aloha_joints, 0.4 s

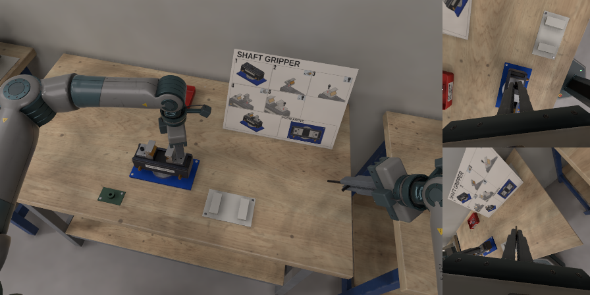R joints 95 52 -72 81 -74 81 -124, 726 -304 263, 30 50 -82, -32 -75 -57, 5. L joints 101 33 -94 93 -81 91 12, 641 166 139, 0 0 -100, -75 -66 0, 12. Torso joints 653. Base. Camera 249 -193 941, 49 27 -83, 51 -86 3
[1.763, 0.570, -1.647, 1.630, -1.412, 1.587, 0.201, 0.09, 1.652, 0.908, -1.253, 1.422, -1.291, 1.406, -2.157, 0.04, 0.653, 0.000, 0.000, 0.000]

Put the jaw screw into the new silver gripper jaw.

[1.735, 0.575, -1.657, 1.642, -1.439, 1.560, 0.207, 0.00, 1.652, 0.908, -1.253, 1.422, -1.290, 1.405, -2.157, 0.00, 0.654, 0.000, 0.000, 0.000]
